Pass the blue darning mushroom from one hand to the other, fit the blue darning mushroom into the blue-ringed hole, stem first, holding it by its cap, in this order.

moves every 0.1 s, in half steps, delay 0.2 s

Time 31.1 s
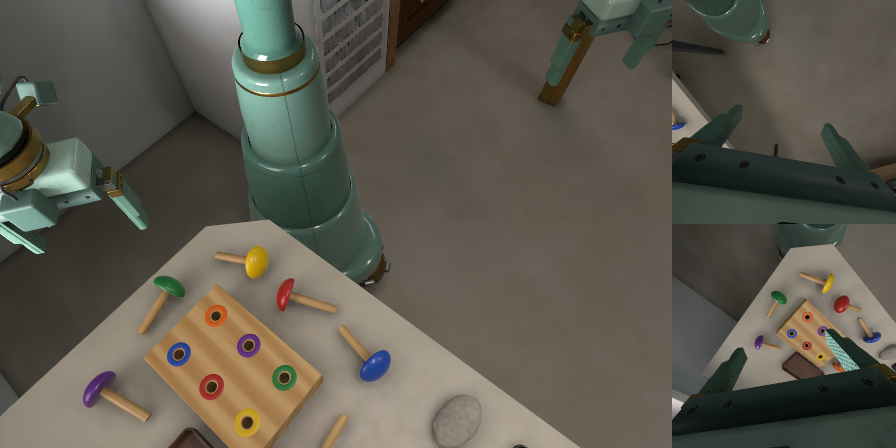C560 R422605309500600500597500525110e370528355 L586605370500600500597500524110e549553432

hold
R500498500
L500502500
Re497504499 L500506500e503506501
L500508500e504510503
Re495508498 L499512503e502514504
Re495508498 L501514502e501514502
Re494510497 L500518500e503518501
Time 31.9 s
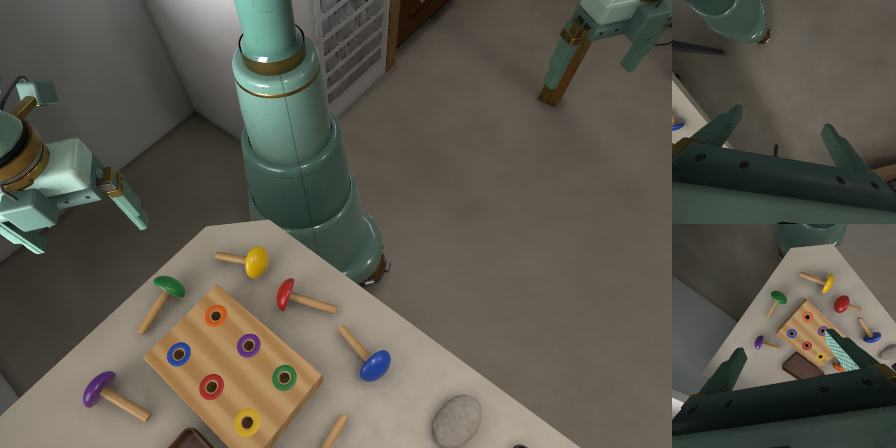C560 R422605309500600500597500525110e369530355 L586607370500600500597500524110e550555432

Re492512498 L500520500e503522501
Re492516498 L498524501e501524502
Re491516496 L500526500e503526501
Re491518496 L500528500e504528503
R500498500e490518494 L500530500e504532503
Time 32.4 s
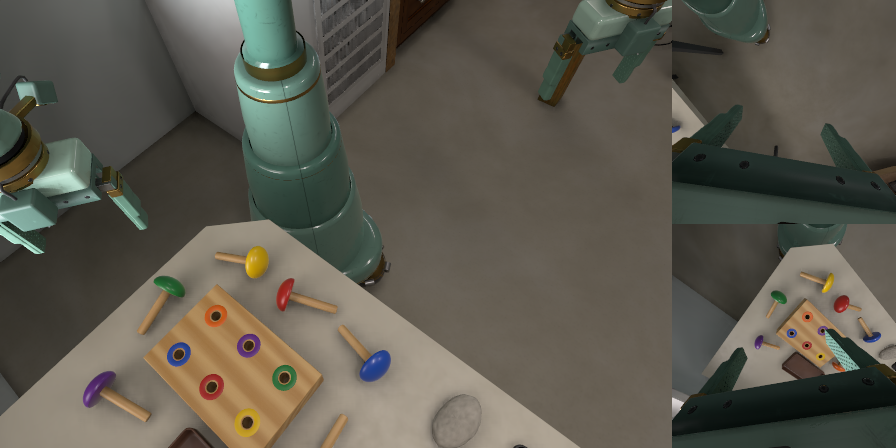C560 R422605309500600500597500525110e367533354 L586613370500600500597499524110e550560432

Re490520494 L501532502e501534502
Re490522494 L501536502e501536502
Re490522494 L498538501e503538501
Re491522491 L498540501e504540503
Re491524491 L500540500e504540503
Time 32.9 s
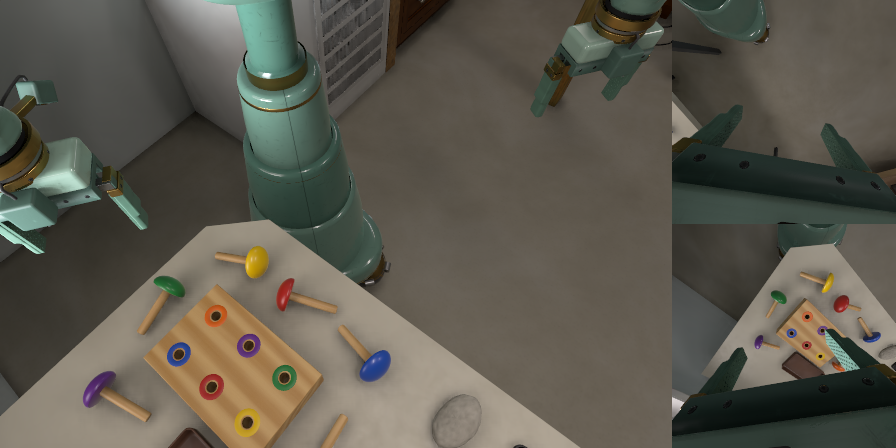C560 R422605309500600500597500525110e364539353 L586622370500600500597500524110e551569433

Re491524491 L500542500e503542501
Re491524491 L500544500e503542501
R501498502e493524490 L500546500e504542503
Re493522490 L501546502e504542503
Re493522490 L501546502e504542503
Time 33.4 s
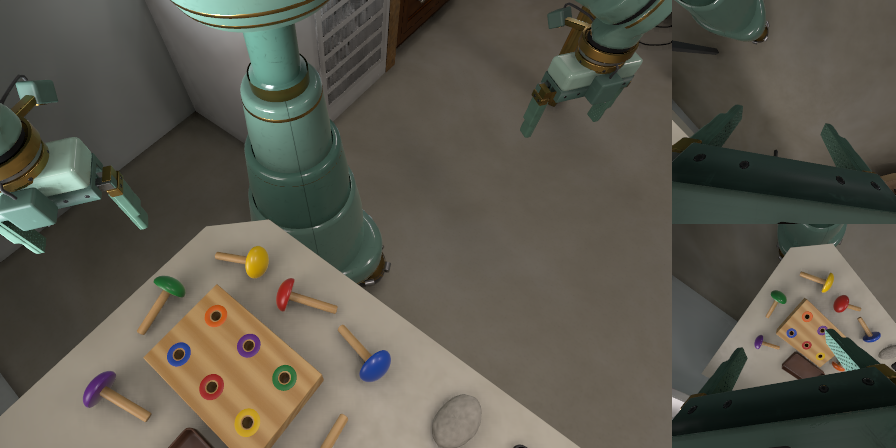C560 R422605310500600500597500525110e362545351 L586634370500600500597499524110e552580433

Re494524489 L500546500e504542503
Re494524489 L498548501e504542503
R500500500e494522489 L498546501e504542503
Re494522489 L500544500e503542501
Re496522488 L500542500e503542501
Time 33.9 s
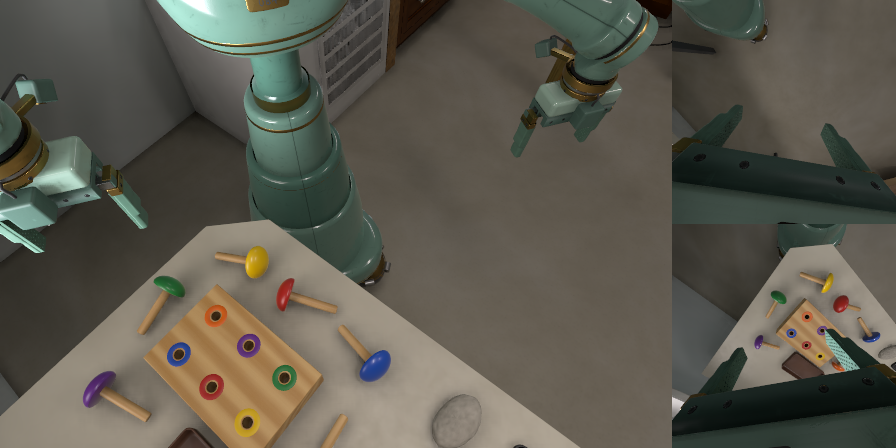C560 R422605310500600500597500525110e360551348 L586647370500600500597500524110e553592434

Re494520489 L501542502e504542503
Re496520488 L501542502e505542502
Re496522488 L500542500e505542502
Re496522488 L500542500e505542502
Re496520488 L500542500e505542502
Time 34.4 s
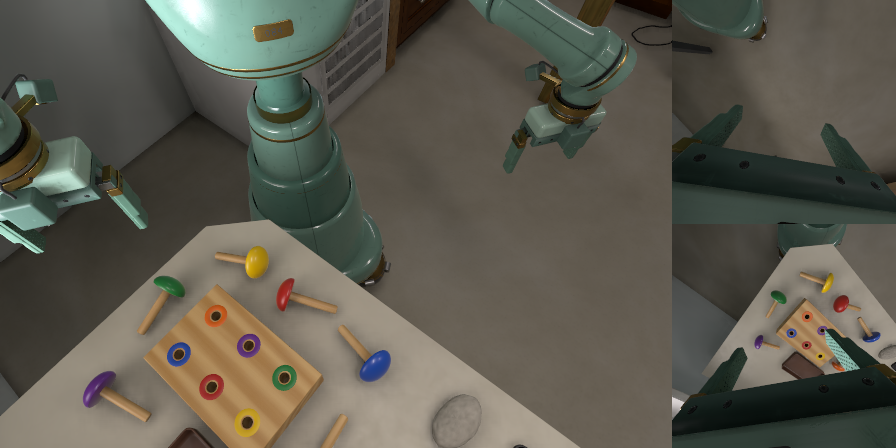C560 R422605310500600500597500525110e359556345 L586658370500600500597499524110e554603434

Re496520488 L498542501e505542502
Re498520488 L498540501e505542502
Re498520488 L500538500e505542502
Re498518488 L501536502e505540502
Re499518489 L501534502e506538503
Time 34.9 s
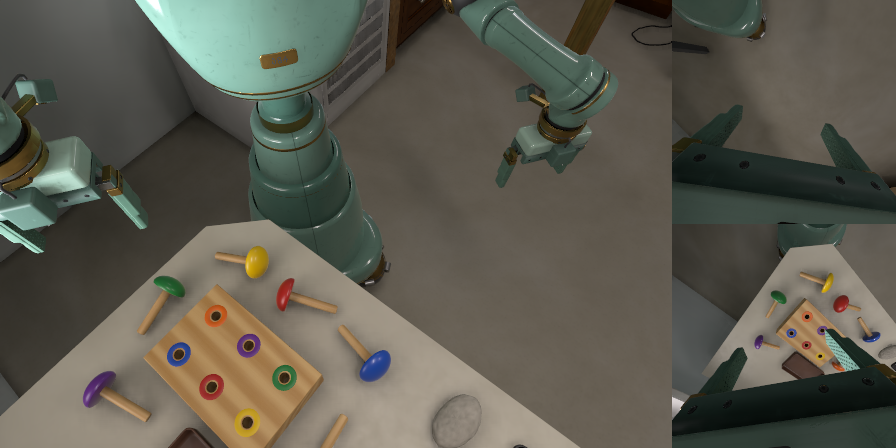C560 R422605310500600500597500525110e358562342 L586669370500600500597500524110e555614435

Re499516489 L500530500e508534502
R500500500e500512491 L500528500e508528502
Re499510494 L500526500e507524501
Re499510494 L500524500e507520501
R501502502e499510494 L500522500e508518502
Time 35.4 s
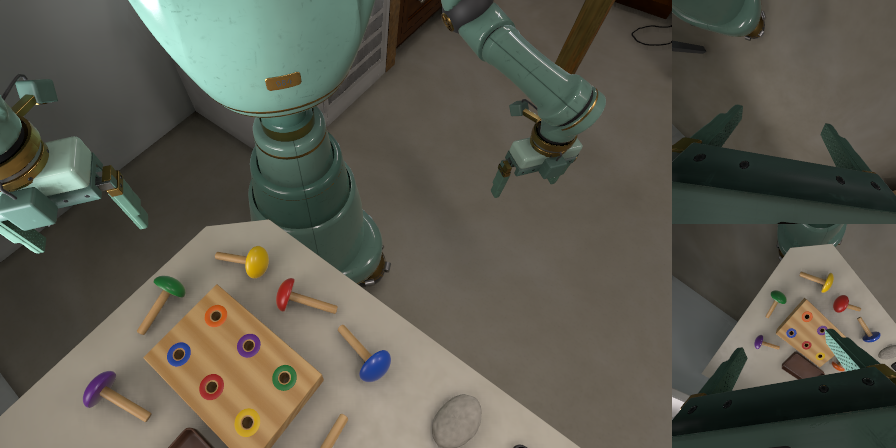C560 R422605309500600500597500525110e357565340 L586677370500600500597499524110e557622436

Re500508496 L500518500e506514503
Re500508496 L498516501e506512503
L498512501e506508503
L499508503e509506504
L501506502e509502504
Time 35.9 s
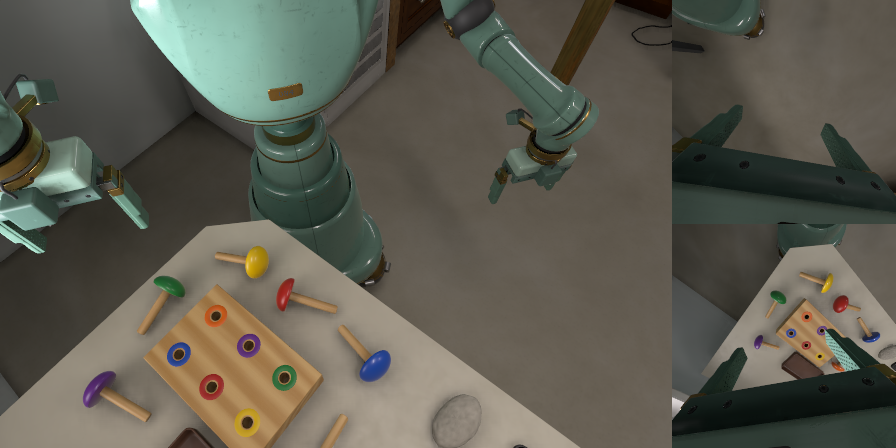C560 R422605310500600500597500525110e357567338 L586682370500600500597499524110e559626437

Le508500502
hold
hold
L475490479500498500483
L448482458497496499466
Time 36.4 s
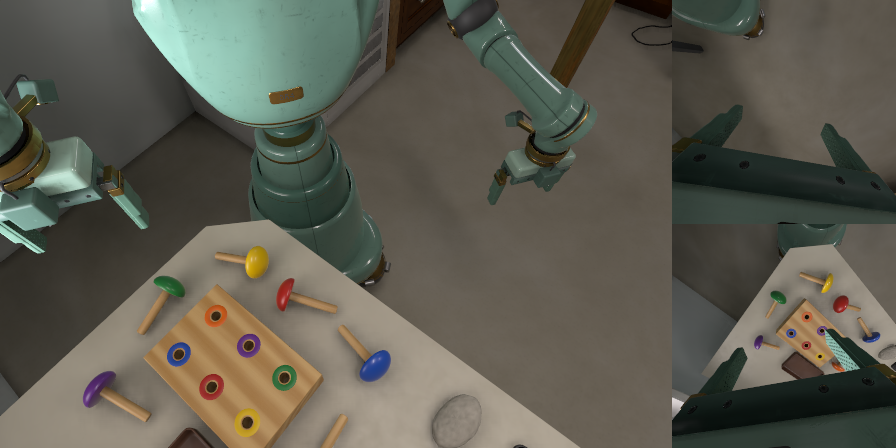C560 R422605310500600500597500525110e357568338 L586682370501600500597499524110e560626437

L424472439496492497500
L411466427495492496481
L403464421495492496500e444522435
L402464419494490497483
L401464417495490498500
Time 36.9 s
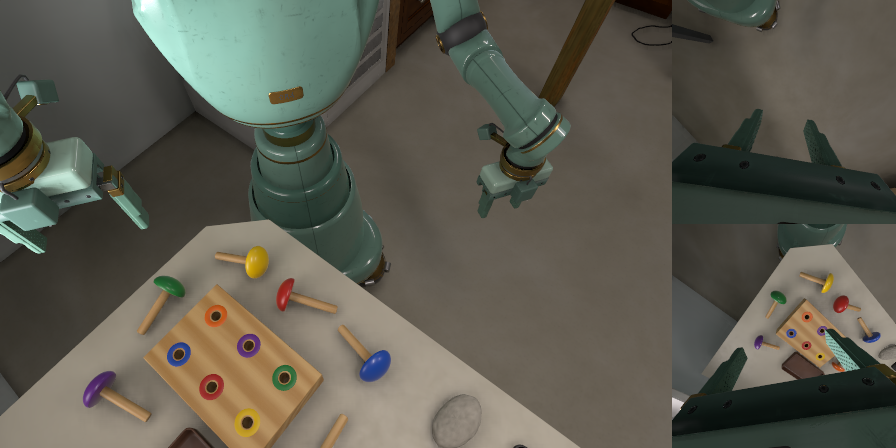C560 R422605310500600500597500525110e357568338 L567676354503600497595498530059e551631425

L402464419495490498500
L400466420494490497500
L400466420494490497500
L402466419494490497500
L402466419494490497500
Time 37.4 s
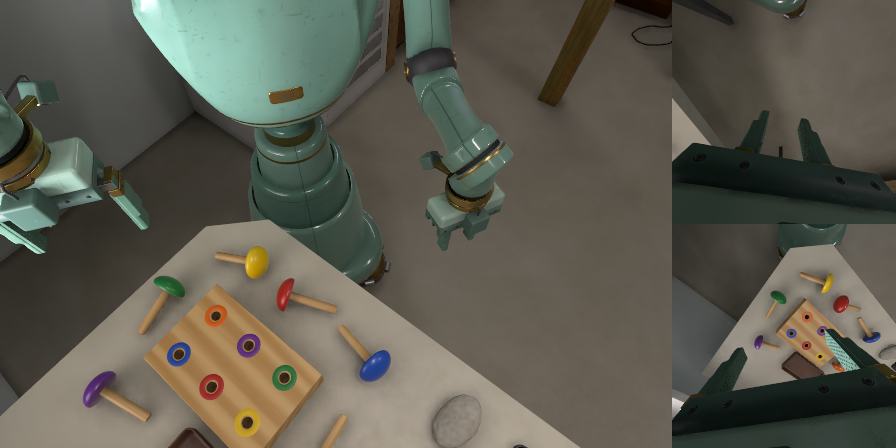C560 R422605310500600500597500525110e358568338 L541667332507600493592497539042e534632405

L402468419492490498500
L400470420491488496500e454466432
L400472420489486497500e459460431
L403474421489484497500e460456433
L416484429487484498500
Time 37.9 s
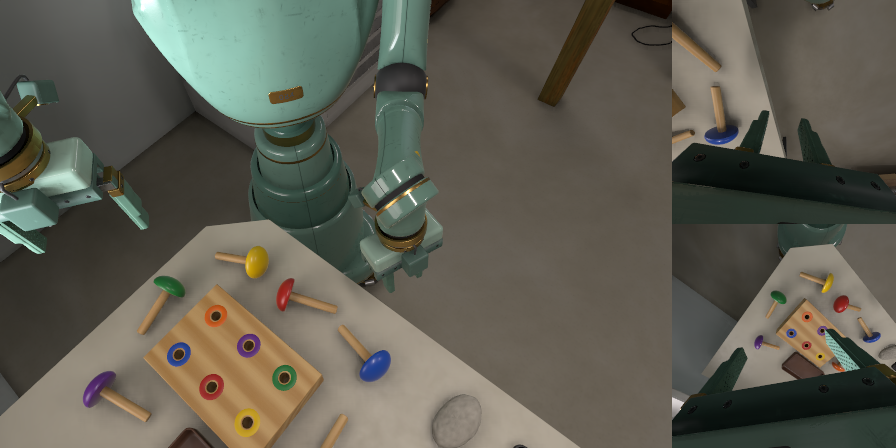C560 R422605309500600500597500525110e358568338 L514659310511599487587496549042e519624386

L433492443487484498500
L457502462487486498500
L474508478490488499500
L490510490493492499500
L496506497e513500500
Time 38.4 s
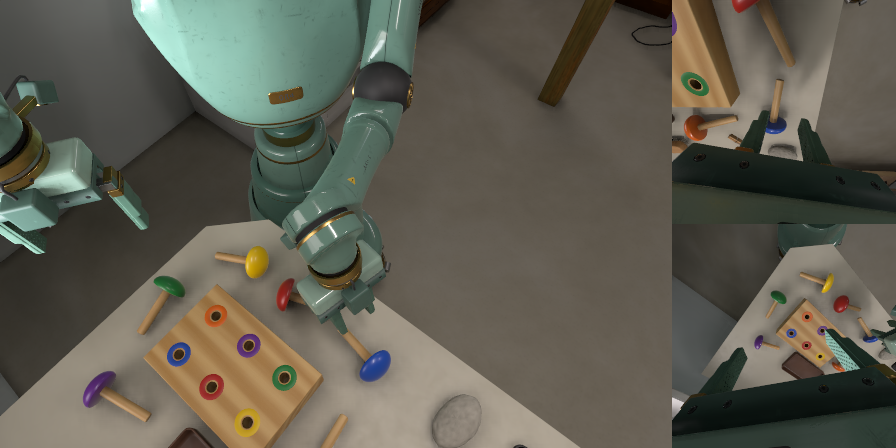C560 R422605309500600500597500525110e358568338 L499657296517597480579499561042e512615375

Le518502499
L503502501498500501500
hold
hold
hold
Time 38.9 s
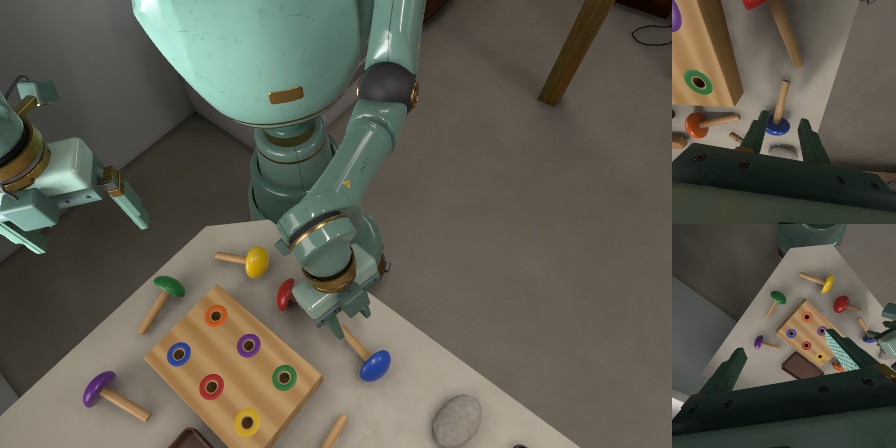C560 R422605309500600500597500525110e357568338 L498658296517596478578500562042e514615375

L502520495
L507546487
L511568483
L513578482
L512564484500500500500
L509542491
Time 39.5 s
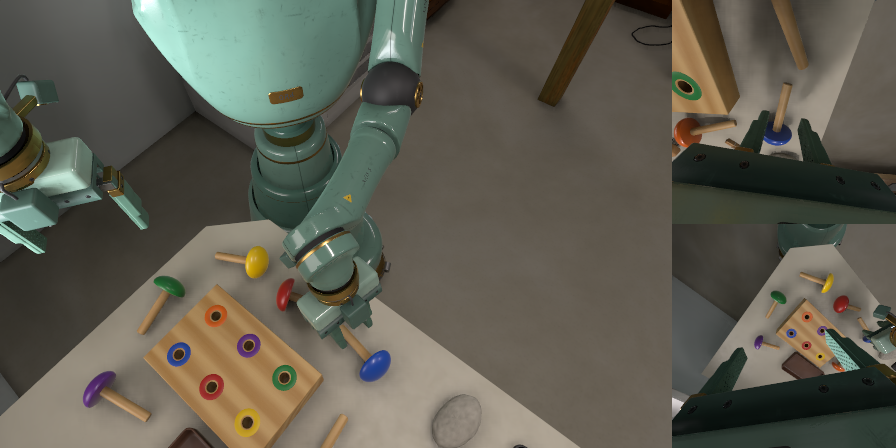C560 R422605309500600500597500525110e357568338 L500669293517596479578500562042e516613372

L503518496
hold
hold
L500500500500500500460
L500500500500500500460
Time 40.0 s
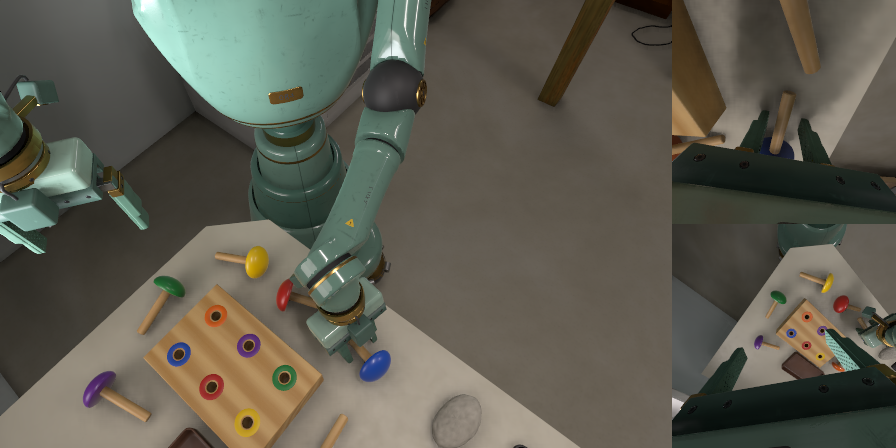C560 R422605309500600500597500525110e357568338 L501676291517596479578500562042e516611370

L500498500500500500470
hold
hold
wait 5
R517500489504500498493 L498468501e509504504
R535500477505500497485 L495436503498502501500e511508508
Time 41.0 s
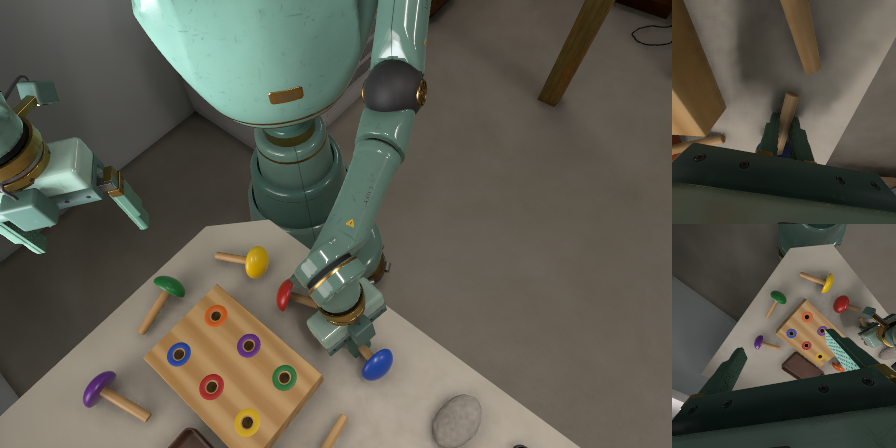C560 R422605309500600500597500525110e357568338 L501677291517596479578500562014e516610370

R554498464510500497500 L488412499492506498500
R563498457512502496493 L481400499483512493500
R567498455512500496500 L475404495470522487500
R567498455512500496500 L469420494462528480500
R568498454512500496500 L465436494457530475500
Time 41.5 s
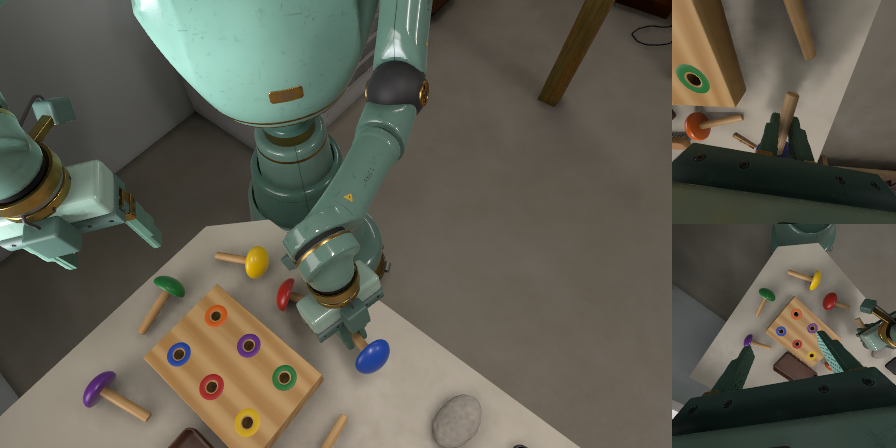C560 R433605301502600508597496524088e372568329 L498657291518593469582503557014e518615374

R570500453512500496500 L460446494456530474500e534516516
R570500453512500493500 L459454495455530472500
R569504456515502494500 L457458496455528467500
R569506459515502494500 L451460497456526465500
R568510461517500493500 L447460499457522466500
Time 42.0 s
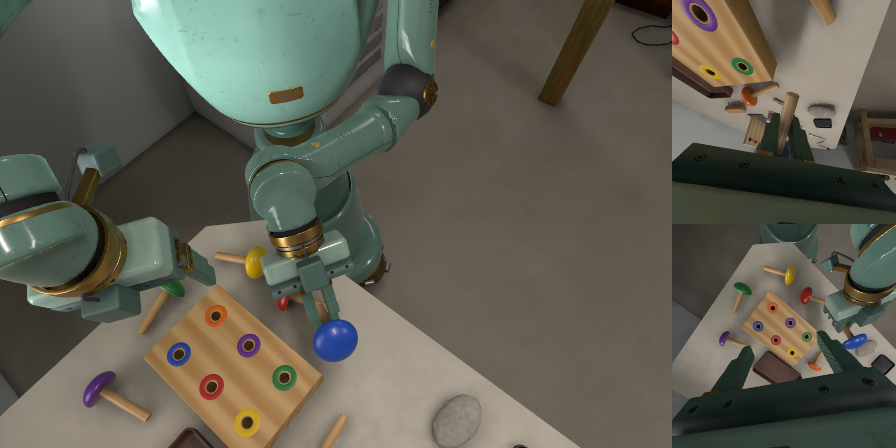C560 R451605289506598521597489523088e395566321 L488642289524568431595498532014e524619378

R557514471517500493500 L445464500464516472500
R545516483517500493500 L446470502472512477500e480488488
R528516494513500495500 L454478502483508484500e478488489
R514514501510500497500 L466484505491504491500e480494493
R506508503 L481492503
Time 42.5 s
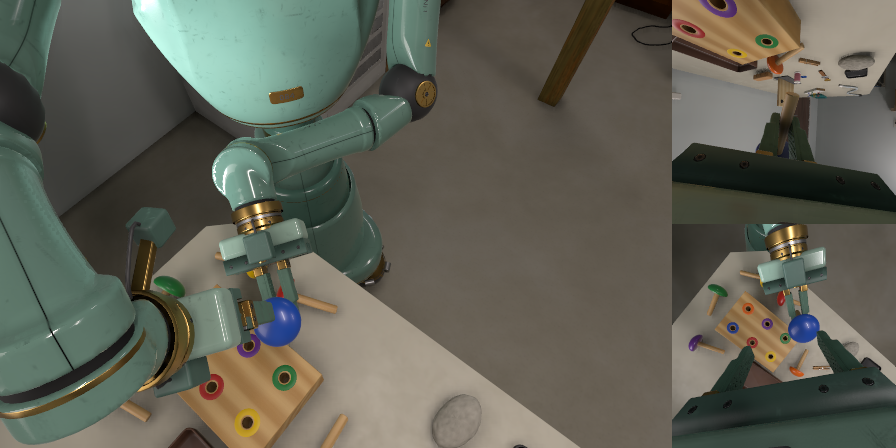C560 R466609281511592538596480520088e421564321 L475633288526536410596481520014e521617376

R502504504502500499500 L489496501
hold
hold
hold
hold
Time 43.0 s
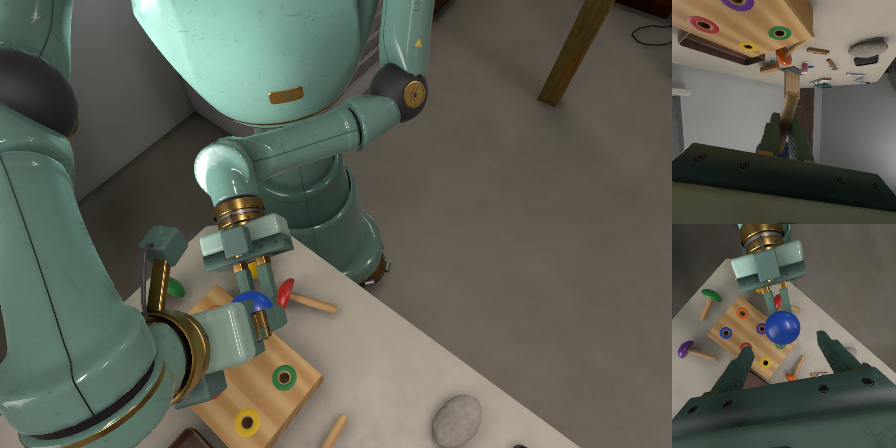C560 R467611282512590541596478519088e423564321 L471631289526533409596479519014e519616376

R502512512496502500500
R505526527493502499500
R506544536495502498500e449554502
R508552536496502497500e465556507
R510546527497500499500
R506530515
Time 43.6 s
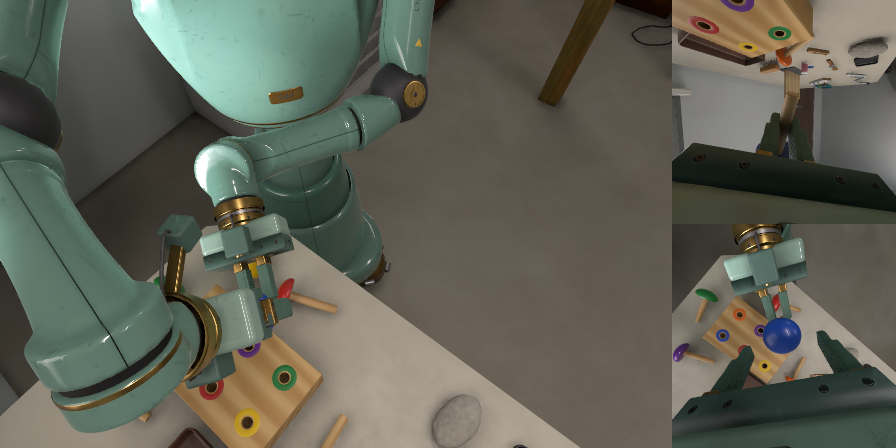C560 R469617287513592537596479519088e413574321 L471631289526533409596479519014e519616376

R502514508
hold
hold
R500498500500500500460
R500498500500500500460
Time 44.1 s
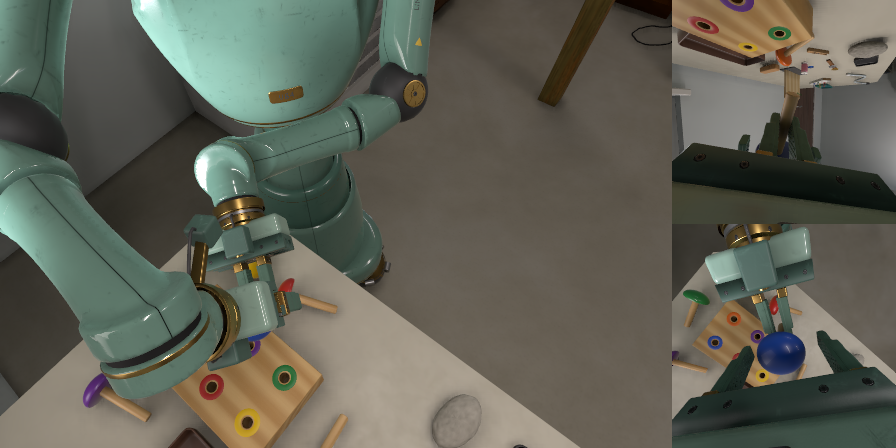C560 R469623290513592536596479519088e412577322 L471631289526533409596479519014e519616376

R501498502500500500460
R505498504502500499460
R504498503502500499490
R504498503499500498490
R504498503499500498490
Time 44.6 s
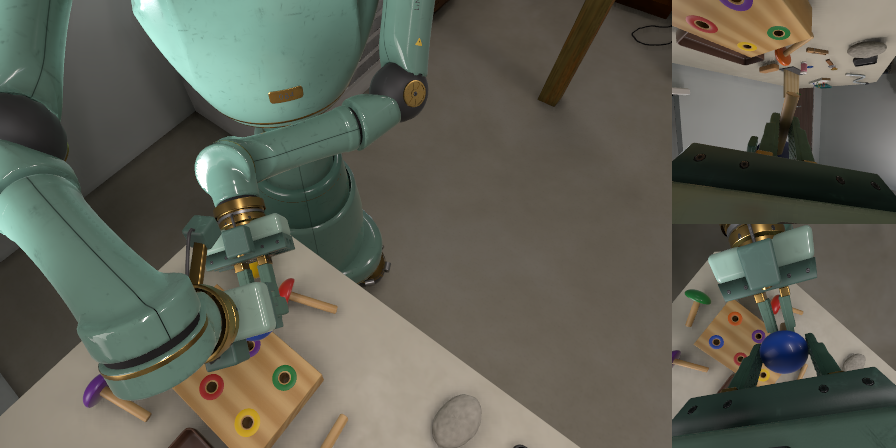C560 R469623290512592537596479519058e412577322 L471631289526533409596479520014e519616376

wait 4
L500498500500500500500
hold
hold
R504498503 L498500501
L498500501500500500514
hold
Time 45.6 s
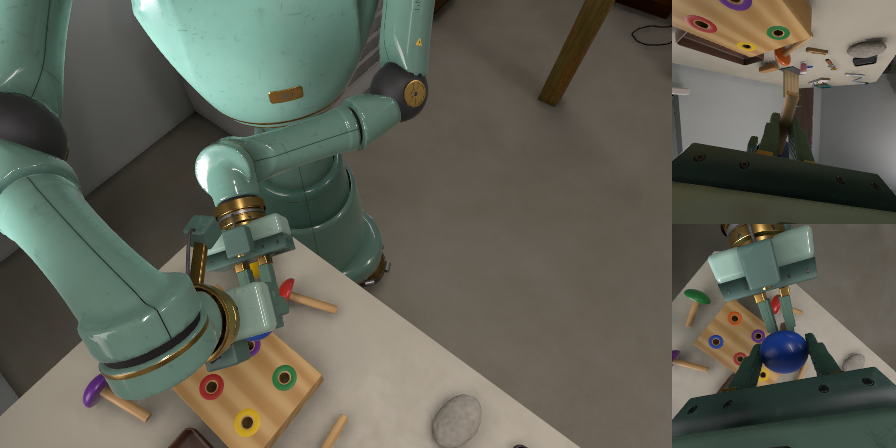C560 R469623290513592536596479520058e412577322 L471631289526533409596479520014e519616376

hold
hold
L499496510500500500514
L493488533500502500500
R488500502498500501500 L493480563
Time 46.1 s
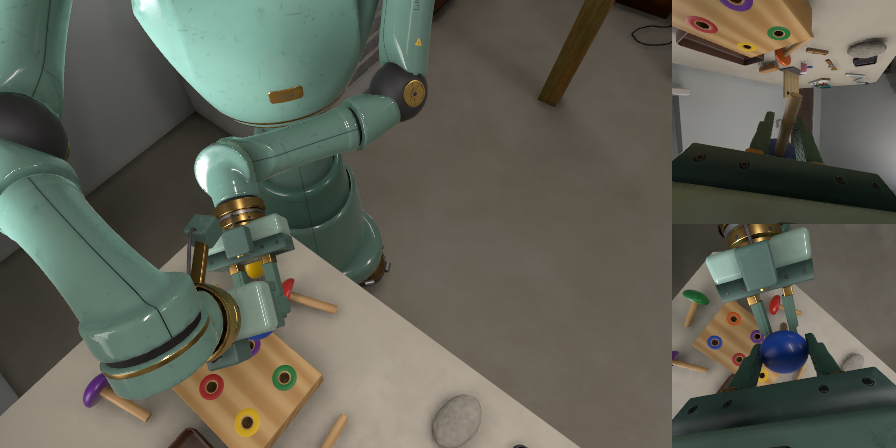C560 R470623290513592536596479519058e412577322 L471631289526533409596479520042e518616376

R460506501492500502500 L502476588e514536547
R428514500485500506500 L511478596e518536554
R397522499479500507500 L516484585e520532550
R381528498474500507500 L517490561e516524539
R376538498472500508500 L513494536e511514524
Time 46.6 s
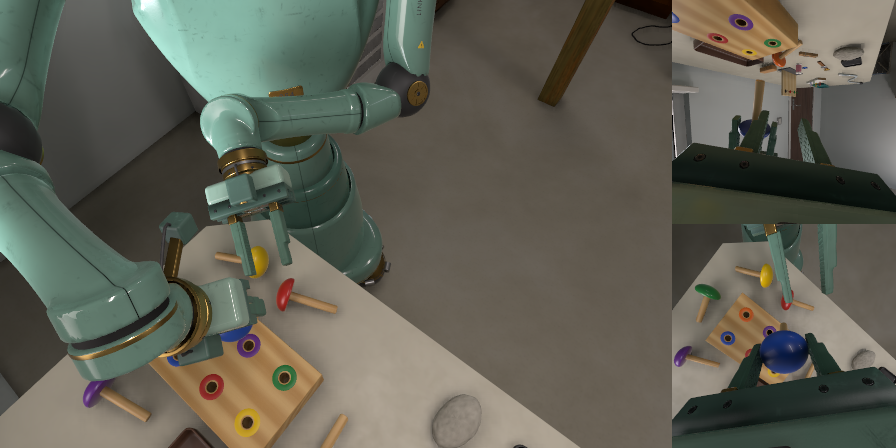C560 R456626290510596526596484521058e397581324 L472626309525533409596479518042e523625388

R390546498472500511500 L508496519
R418554496470500512500
R448552496473500510500
R476542497483500507500
R492530498490500503500 L501500502
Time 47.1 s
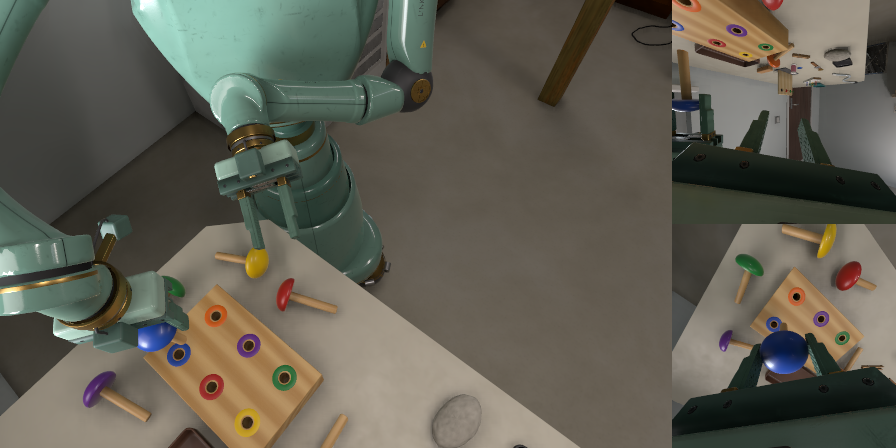C560 R431638289502600501597497523058e374589334 L474626315525533409596479519042e524627391

R500516500
R501508502
hold
hold
hold
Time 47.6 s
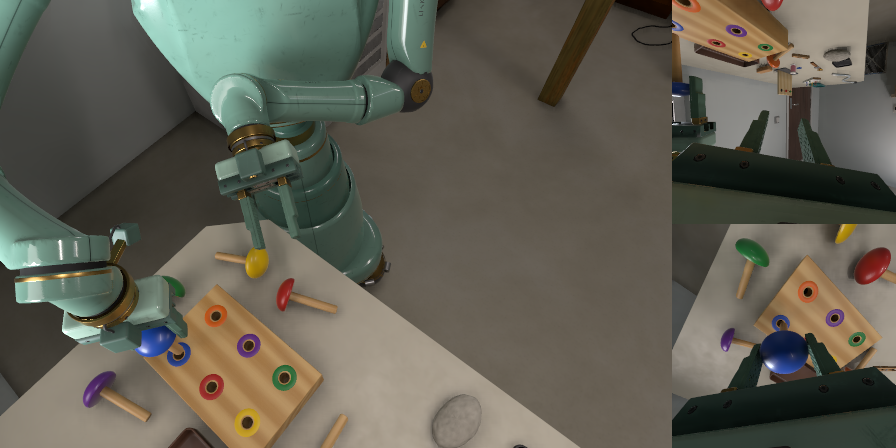C560 R430643289501600496597500524058e374592336 L474626315525533409596479519042e524627391

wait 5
R498502501
R496506500
R493510499
R493510499
R496510500498500501500
R498510501
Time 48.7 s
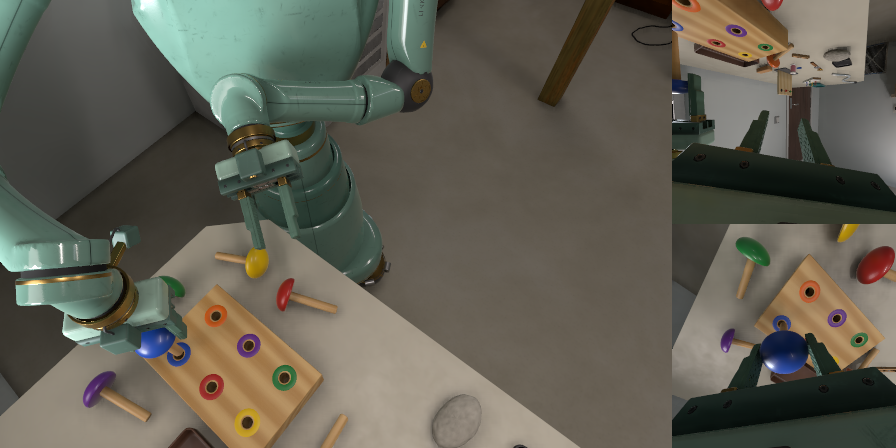C560 R429645288501600497597500523058e373592337 L474626315525533409596479519042e524627391

R500510500
R500510500
R500510500
R501510502
R501510502
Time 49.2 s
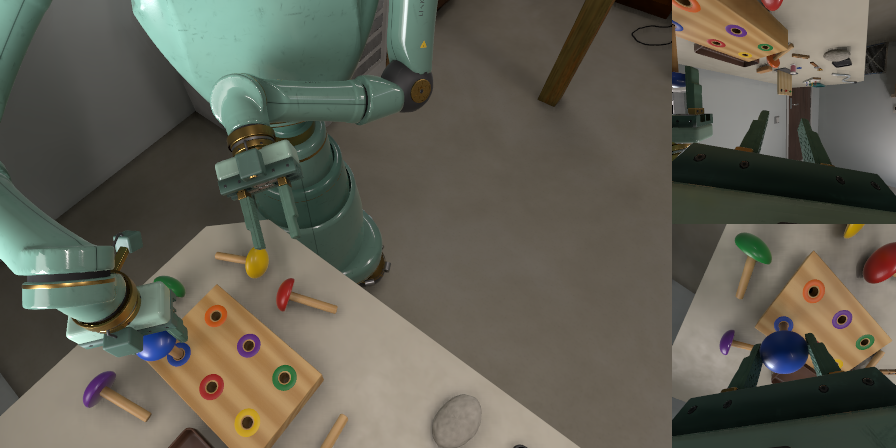C560 R429648288501600496597500523058e373594337 L474626315525533409596479519042e524627391

R499512503
R498512501
R500510500
R501510502
R501510502
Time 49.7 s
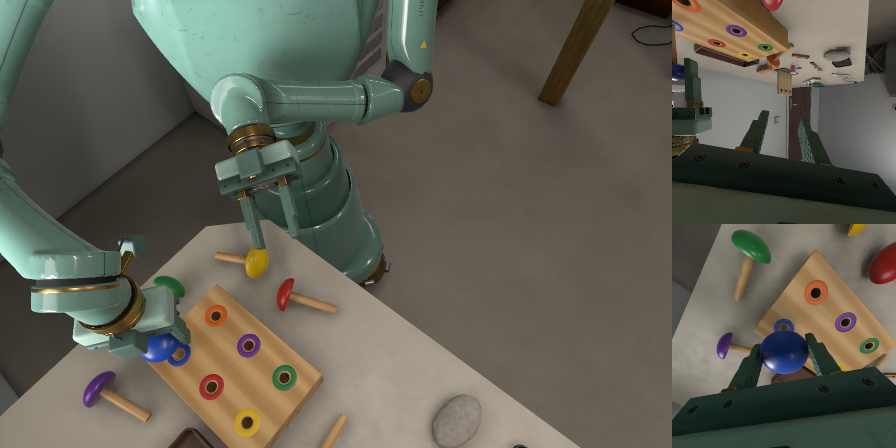C560 R429651288501600496597500523058e374595338 L474626315526533409596479519042e524627391

R500510500
R500510500
R500510500
R499510503e504512507
R499512503
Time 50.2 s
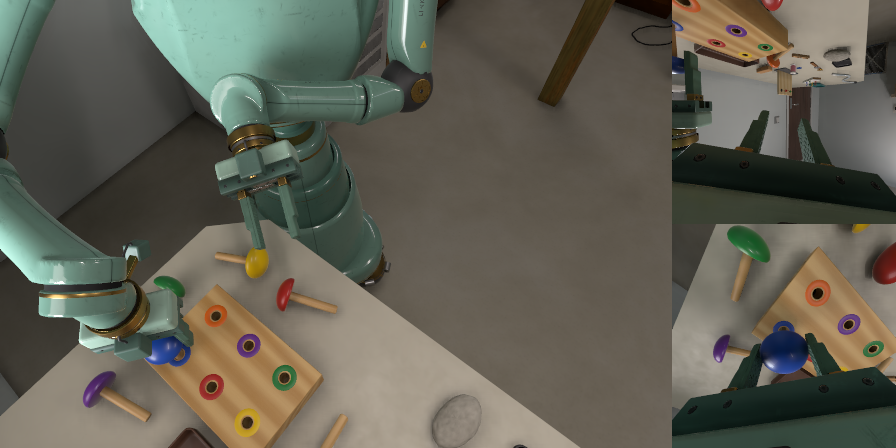C560 R429654288501600496597500523058e375596339 L474626315526533409596479519042e524627391

R500510500
R500510500
R501510502
R501512502
R501512502
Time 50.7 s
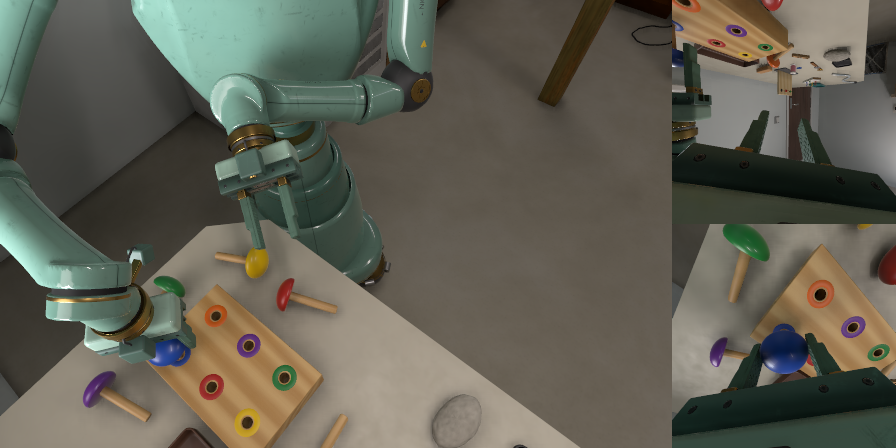C560 R429657288501600496597500523058e375598340 L474626315525533409596479519042e524626391

R500500500
hold
hold
hold
hold
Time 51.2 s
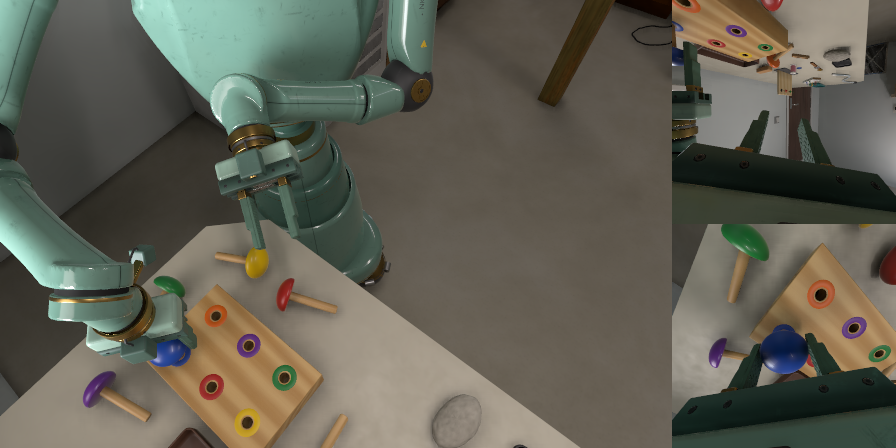C560 R429657288501600496597500523058e375598340 L474626315526533409596479519042e524627391

hold
R501500502500500500514
hold
hold
R500498500
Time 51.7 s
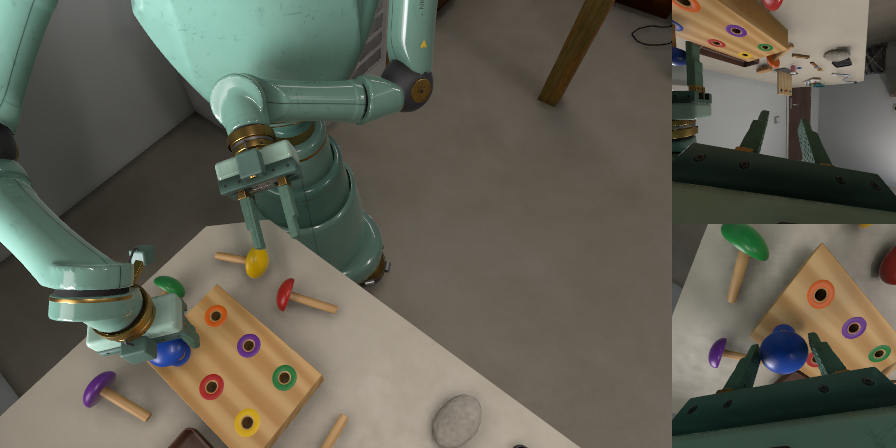C560 R429657288501600496597500523072e375599340 L474626315525533409596479519042e524627391

R500486500500500500516
R500462500
R500434500
R500410500
R500404500
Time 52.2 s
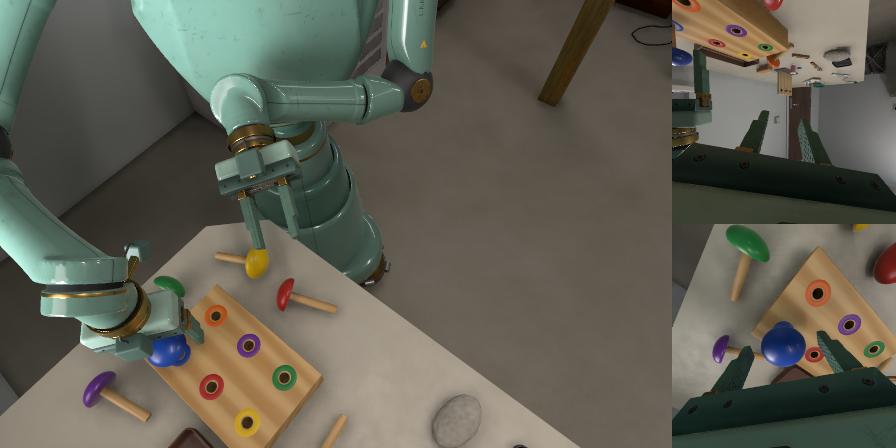C560 R429650288501600495597500523088e374595338 L474626315525533409596479519042e524627391

R500418500
R500440500
R500464500
R499482503
hold
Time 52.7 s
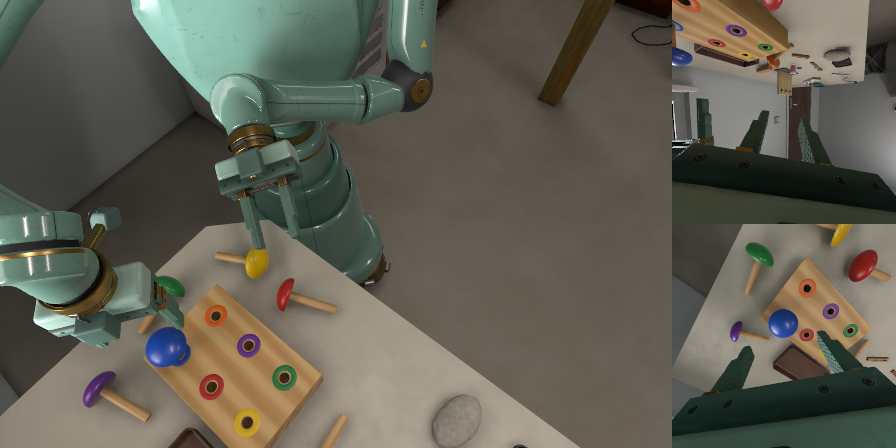C560 R429632288501600495597500524088e372586334 L474626315526533409596479519042e524626391

R500498500
hold
hold
hold
hold
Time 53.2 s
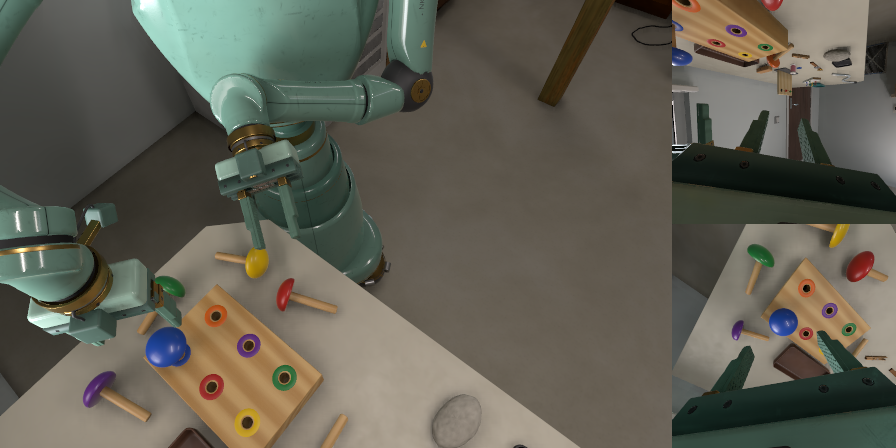C560 R429631288501600496597500523088e372586334 L474626315526533409596479519042e524627391

hold
hold
hold
hold
hold
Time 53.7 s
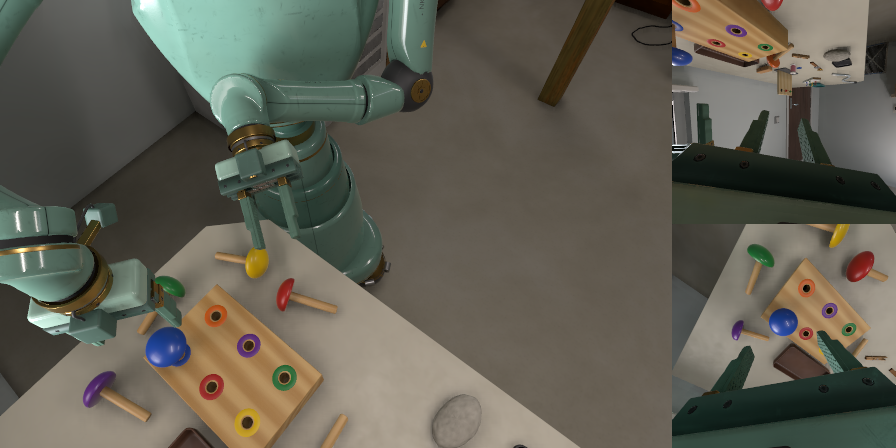C560 R429631288501600496597500524088e372586334 L474626315525533409596479519042e524627391

hold
hold
hold
hold
hold
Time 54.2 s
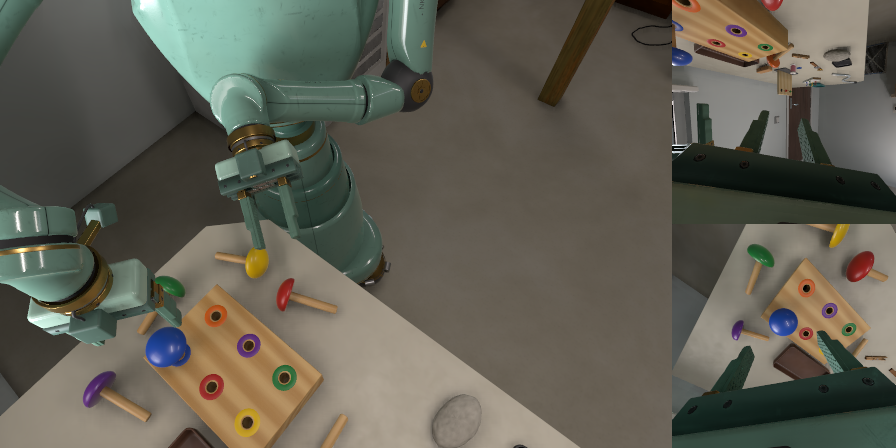C560 R429631288501600496597500523088e372586334 L474626315526533409596479519042e524627391

done
